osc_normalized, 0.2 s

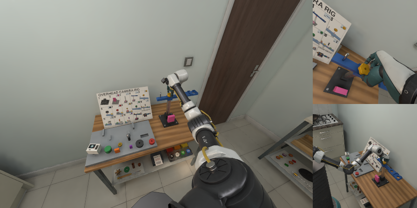R 523 -609 266, 0 -1 -100, 88 -48 0, 16, tips 8 28 122, 16 75 123, 6 44 66, -10 40 58, -21 40 53. Base. Head -41 36. Camera 71 -64 710, 59 -53 -61, -66 -75 2

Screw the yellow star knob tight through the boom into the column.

[0.004, 0.000, -0.002, -0.005, -0.004, -0.200, 0.98, 0.000, 0.000, 0.000, 0.003, -0.002, 0.006, 0.000, 0.006, -0.006, 0.000, 0.000, 0.000, -0.001, 0.001, -0.008, 0.000, 0.000, 0.000, 0.000, 0.000]
